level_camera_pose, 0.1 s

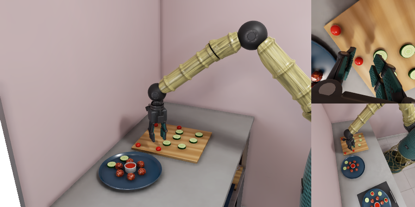R 1 781 1363, 0 100 0, 94 0 34, 45. Base. Camera 1659, 0 41 91, 100 1 0
R500695591500600500594500534045 B500500500

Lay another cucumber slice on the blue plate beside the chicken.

R509696596501600500594499534045
